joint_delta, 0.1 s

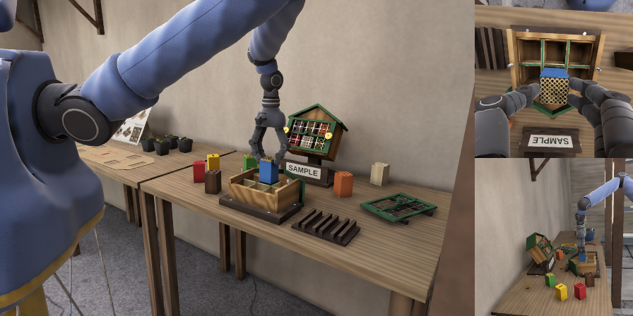R joints 19 124 -28 125 -67 23 59, 413 -664 170, -1 1 -100, 54 84 0, 44, tips 0 -33 177, 15 33 178, -15 33 178. Torso joints 590. Base. Camera -648 -688 480, 95 12 -28, 13 -99 -1

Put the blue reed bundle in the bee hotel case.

R499490489503506484502485t500516496i500487497m500488497 B500500500
